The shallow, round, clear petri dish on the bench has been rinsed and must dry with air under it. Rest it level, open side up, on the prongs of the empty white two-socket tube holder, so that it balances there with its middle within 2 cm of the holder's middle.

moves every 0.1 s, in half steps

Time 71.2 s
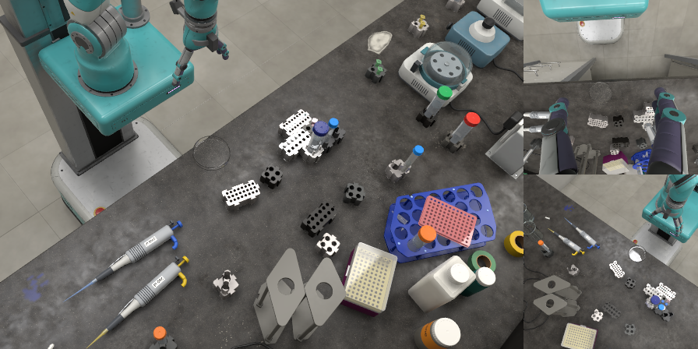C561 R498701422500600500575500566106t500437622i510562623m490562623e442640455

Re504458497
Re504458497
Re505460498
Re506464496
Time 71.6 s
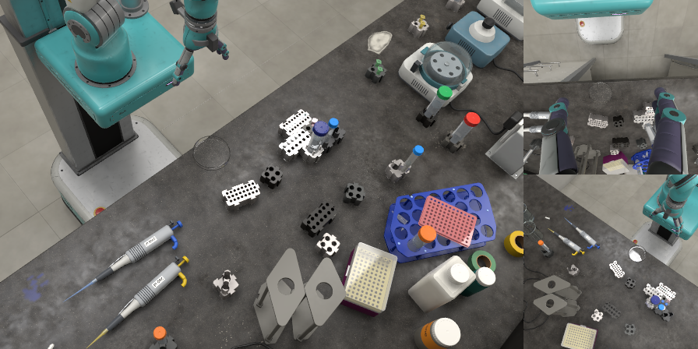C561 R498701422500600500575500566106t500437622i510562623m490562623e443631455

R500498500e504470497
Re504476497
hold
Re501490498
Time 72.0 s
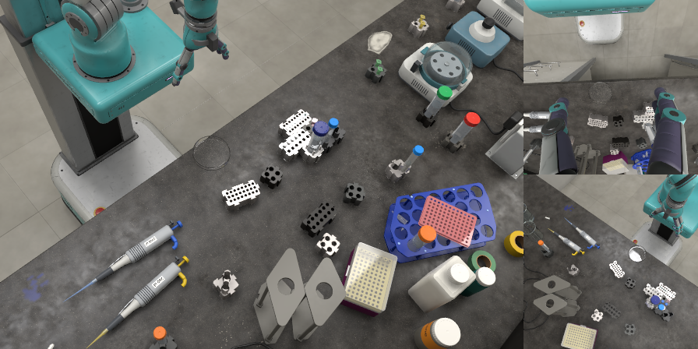C561 R498701422500600500575500566106t500437622i510562623m490562623e443626454

hold
hold
hold
hold
R505512480496500496500
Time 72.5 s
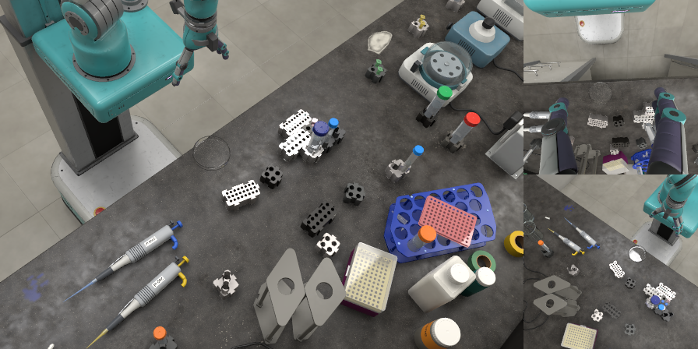C561 R498701421501600500575500566106t500437622i510562623m490562623e444626454

R512526459490500488500
R517540444484500483500
R519548436481500479500
R519558436479500479500
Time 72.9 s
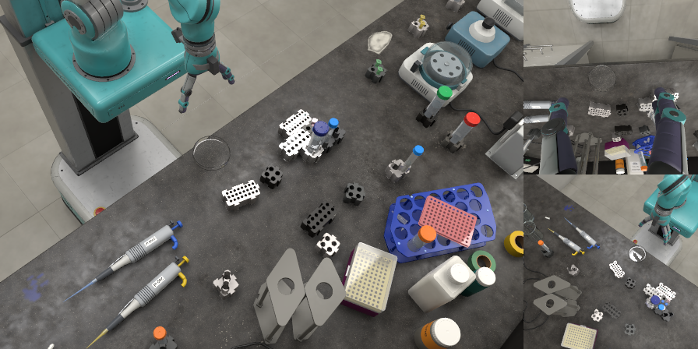C561 R502710409513599489575498566106t500437622i510562623m490562623e446626452

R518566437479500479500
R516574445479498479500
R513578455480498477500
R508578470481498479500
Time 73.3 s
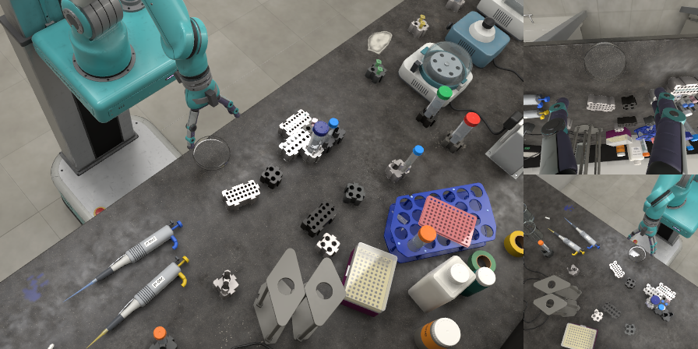C561 R506726398528593476574495567106t500437622i510562623m490562623e453628445

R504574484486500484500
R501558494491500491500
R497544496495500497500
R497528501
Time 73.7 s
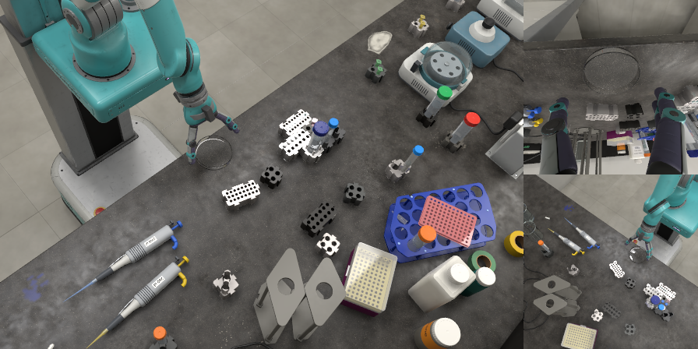C561 R506737397533590471574495567106t500437622i510562623m490562623e460631438

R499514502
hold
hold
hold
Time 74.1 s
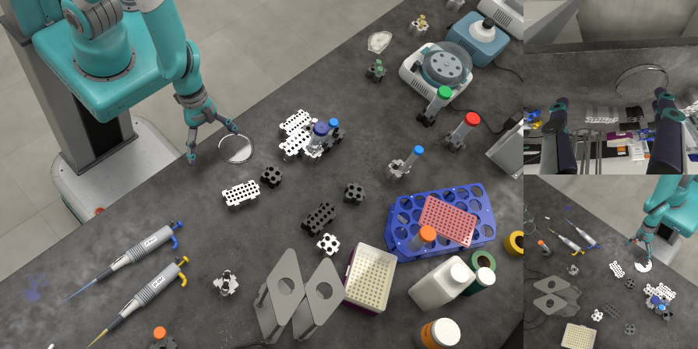C561 R506738397533590470574495567106t500437622i510562623m490562623e461632437

R506500501
R512500504
R515500505
R520500505
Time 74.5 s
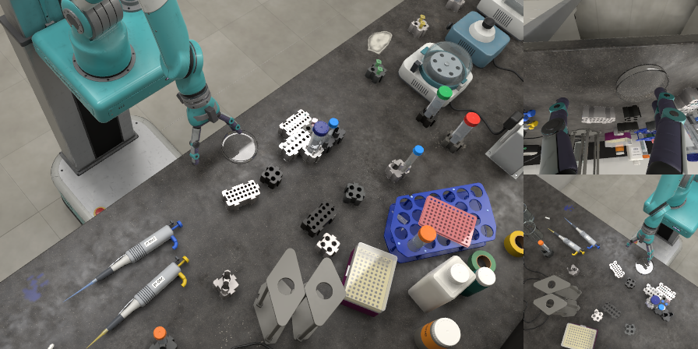C561 R508738398533590471573495568106t500437622i510562623m490562623e462632437

R525500508
R530502511e520506505
R534502512496502503500e515510510
R542500514
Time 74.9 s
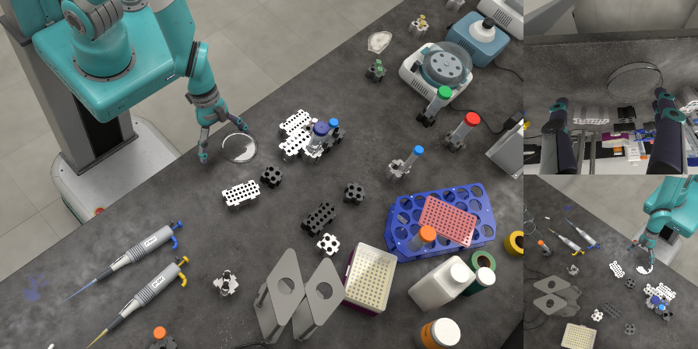C561 R513739399533589469574496567106t500437622i510562623m490562623e466633437

R549500518500500500500
R539512515
R518516504502500501500
R503518499
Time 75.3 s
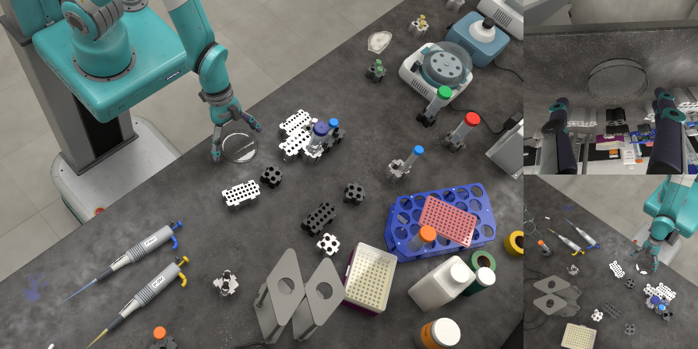C561 R520742401532590470574496567106t500437622i510562623m490562623e471635437

R500524500
R502522501501500498500e513512488
R499516502e517502488
hold
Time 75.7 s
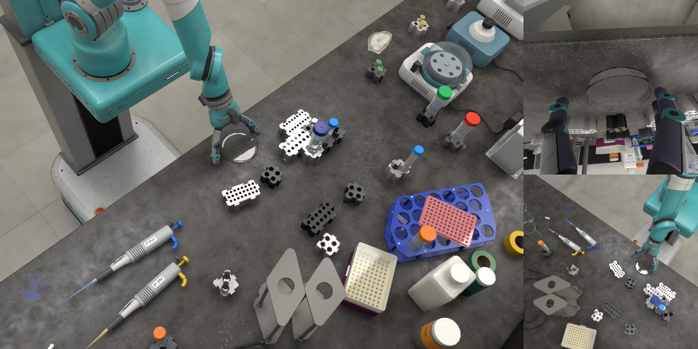C561 R520745401533590471574495567106t500437622i510562623m490562623e473637435

hold
R500500500
hold
hold
R509500500
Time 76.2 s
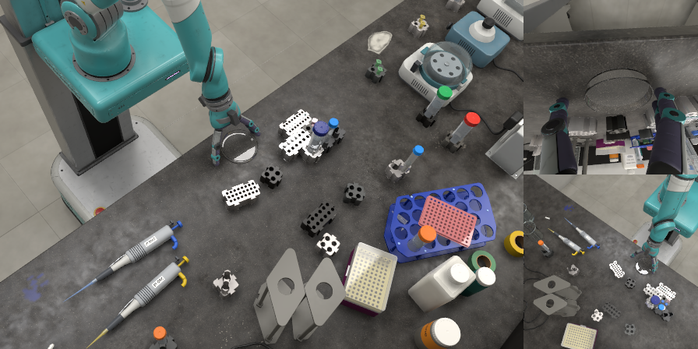C561 R520746401533590471574495567106t500437622i510562623m490562623e474637435

R519500503
R518500504
hold
hold
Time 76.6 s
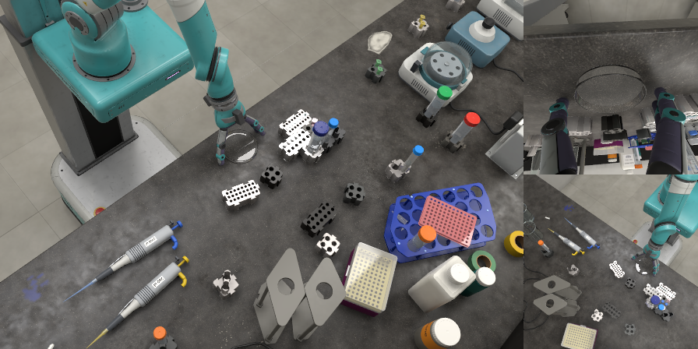C561 R523746402533590471574495567106t500437622i510562623m490562623e475638435

hold
Rt500503499i500497499
Rt500502499i500495500
Rt500503499i500495500
Rt500505500i500492501
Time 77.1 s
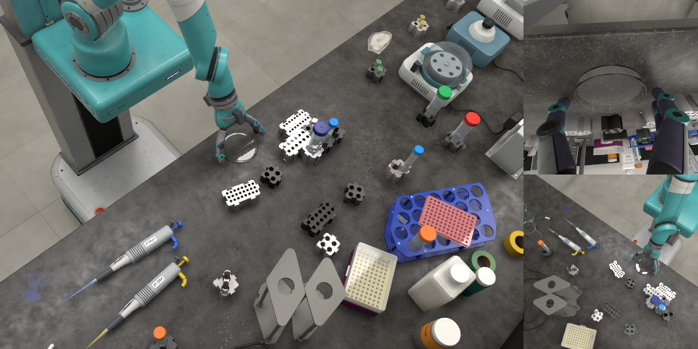C561 R523746402533590471574495567106t500439622i510559623m490562623e475638435

Rt500507501i500492501
Rt500507501i500492500
Rt500506501i500492500
Rt500504500i500494499
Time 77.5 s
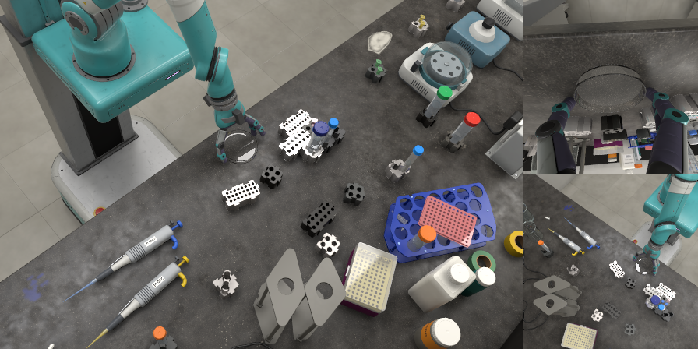C561 R523746402533590471574495567094t500447623i510549624m490562623e475638435

hold
Ri500497499
Rt500504499i500495500
Ri500494500
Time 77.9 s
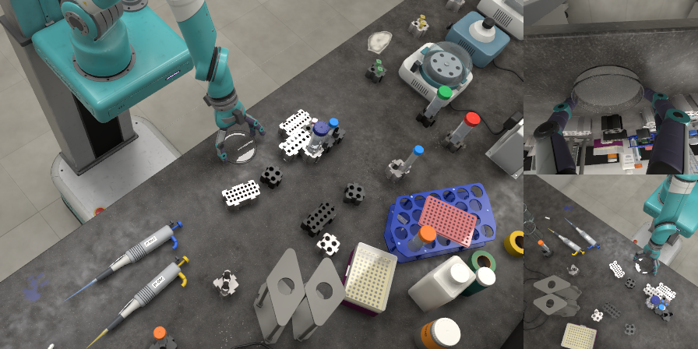C561 R523746402533590471574495567092t500448622i510546623m490562623e475638435

R499498497t500505499i500492500
R491494491t500507499i500491500
R479488480t500509500i500490501
R462482468t500512501i500489501
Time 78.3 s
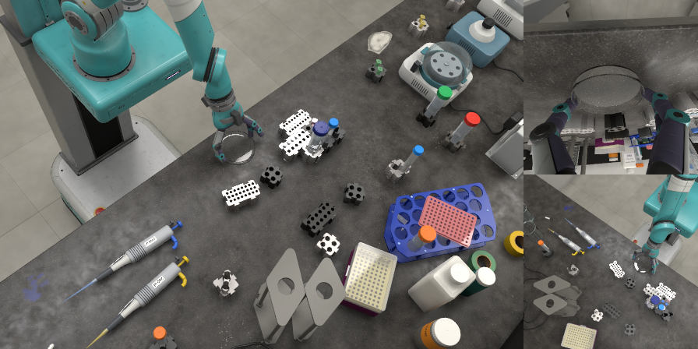C561 R521744400533590471574495567090t500449620i510546623m490562623e473637435

R448476456
R442466442
R440460432
R451456420e456490485
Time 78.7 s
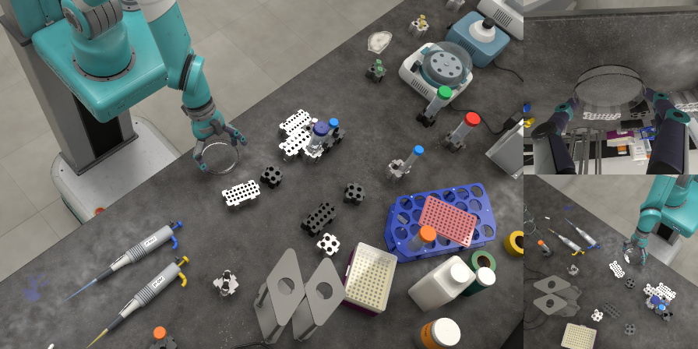C561 R511739390534589471573494568089t500451621i510547623m490562623e464633432

R468456408
R480462396
R495464390
R510480391
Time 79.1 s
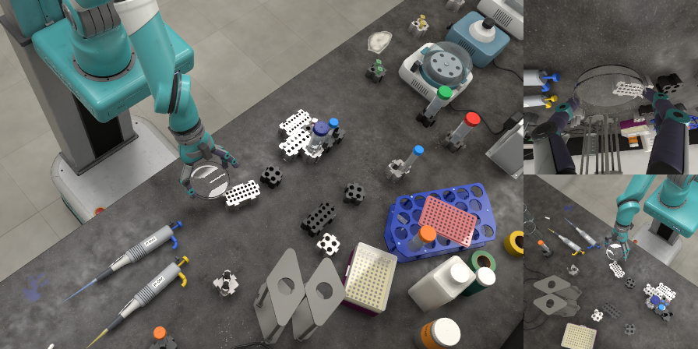C561 R505729367533590471574495567089t500451621i510547623m490562623e459635426

R516492392
R520498392
R524502389
R526504390
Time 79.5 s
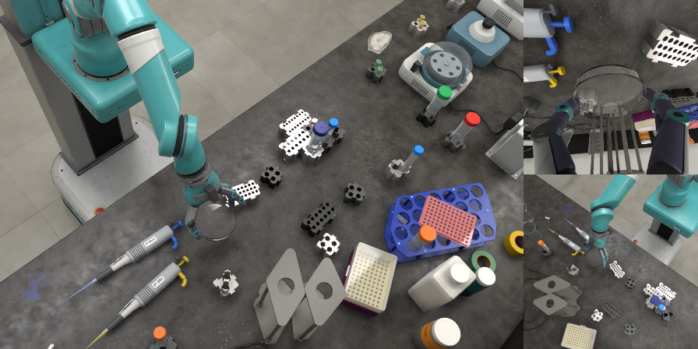C561 R508728347532590471574495567089t500451621i510547623m490562623e463646412

R526504394
R525504405
R522504419
R518502437
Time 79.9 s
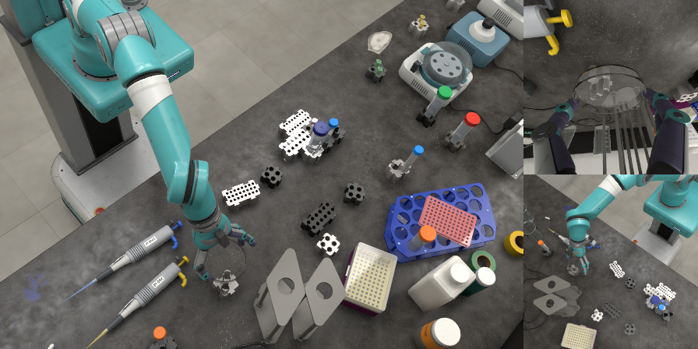C561 R513729324532590471574495567089t500451621i510547623m490562623e467663398

R512500454
R508500475
R504500491
hold
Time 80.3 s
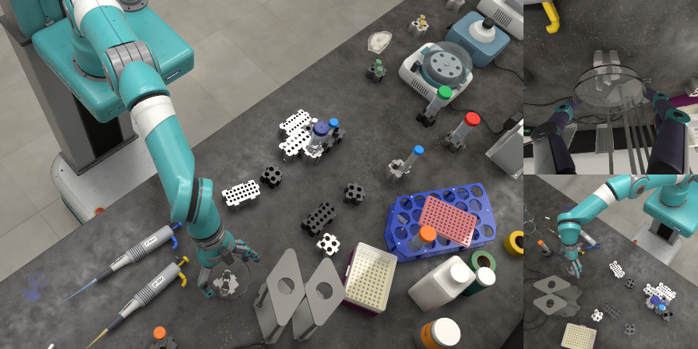C561 R515729318533590471574495567089t500451621i510547623m490562623e469672394

hold
R498508499
R496516498
R496516498
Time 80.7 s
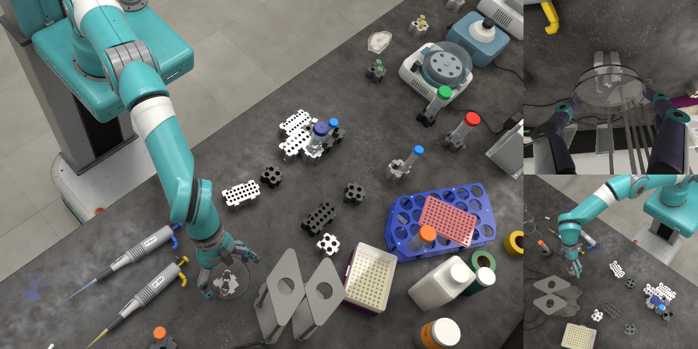C561 R515731318533590471574495567089t500451621i510547623m490562623e469673394

R498514499
R500510500
hold
hold
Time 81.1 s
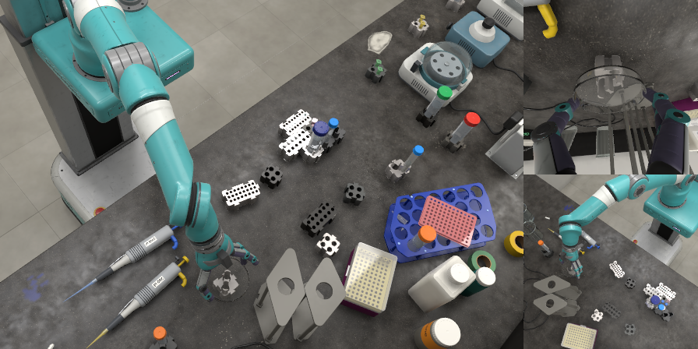C561 R514733318533590471574495567089t500451621i510547623m490562623e469673394

Rt500498501i500498500
Rt500499500i500499500
Ri500501500
Rt500499500i500502500
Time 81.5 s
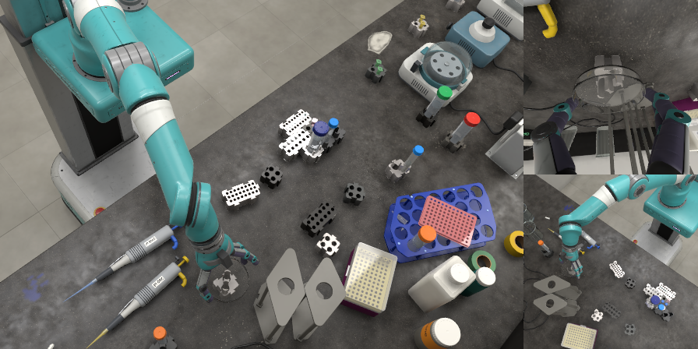C561 R514733318533590471574495567091t500449621i510548623m490562623e469673394

Rt500498500i500503500
Rt500496500i500504500
Rt500492501i500511500
Rt500492501
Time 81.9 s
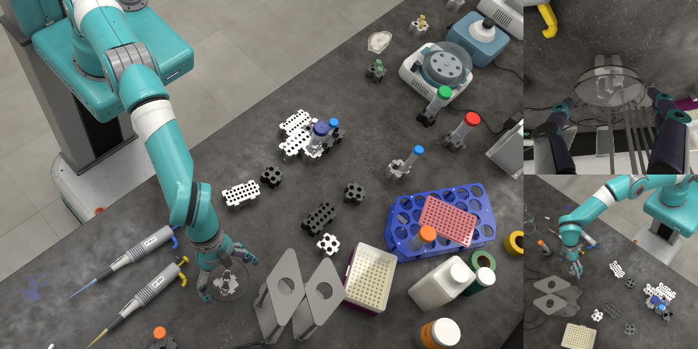C561 R514733318533590471574495567101t500443622i510556623m490562623e469673394

hold
hold
Rm500498500
R500488500
R497472501m500498500
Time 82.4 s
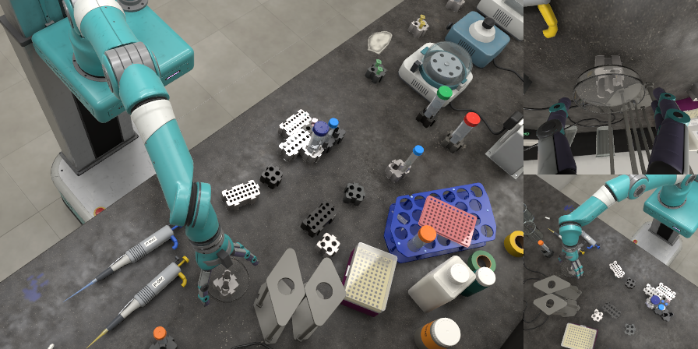C561 R514732317533590471574495567106t500439622i510560623m490561623e469673394

R492454507501500498500
R484442514
R472428524
R464420531
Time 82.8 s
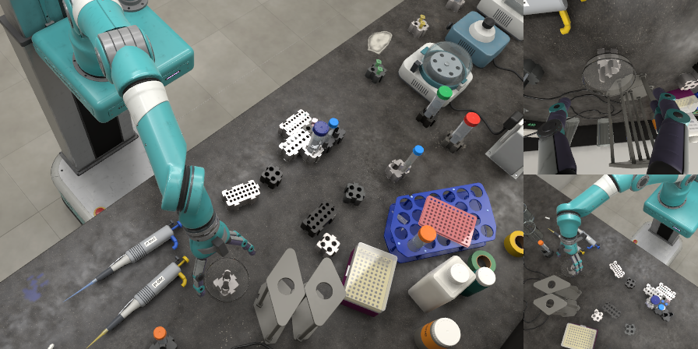C561 R511720320534590471574494567106t500439622i510560623m490560623e466664397

R464428531
R471444526500498500500
R483468516
hold
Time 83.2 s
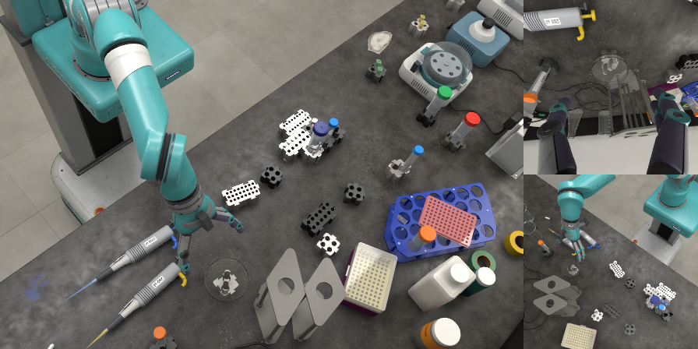C561 R505708326534589471573495568106t500439622i510560623m490560623e461653403

hold
hold
hold
hold
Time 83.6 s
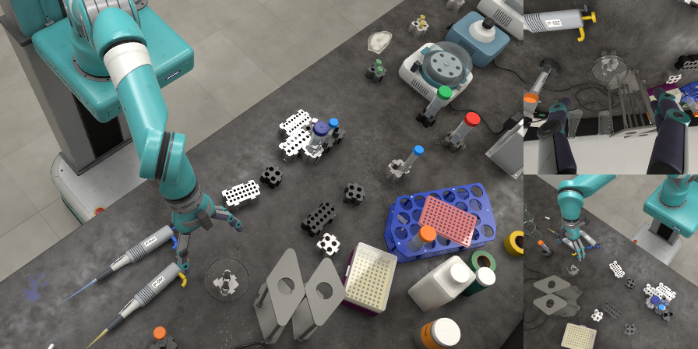C561 R505708326534589471573495568106t500439622i510560623m490560623e461653403

hold
hold
hold
hold
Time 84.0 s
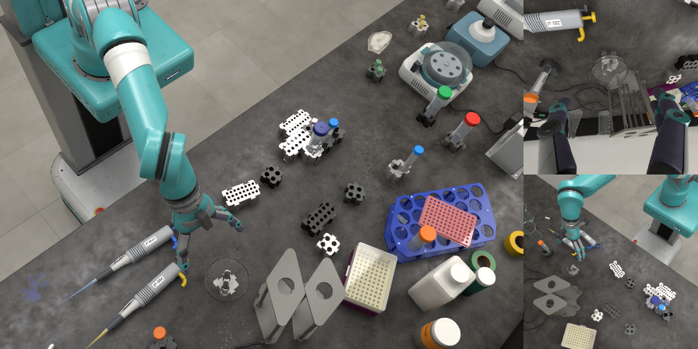C561 R505708326534589471573495568106t500439622i510560623m490560623e461653403

hold
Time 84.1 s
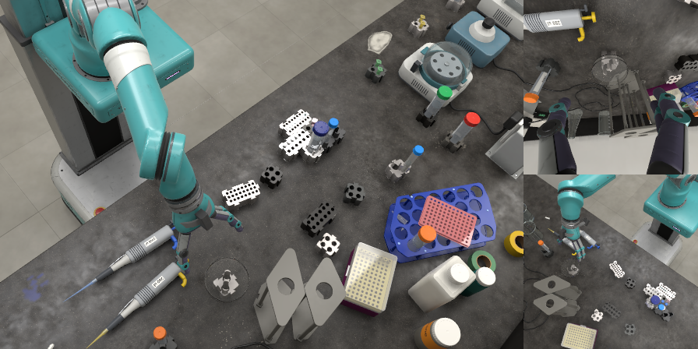C561 R505708326534589471573495568106t500439622i510560623m490560623e461653403

hold
hold
hold
hold
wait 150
done
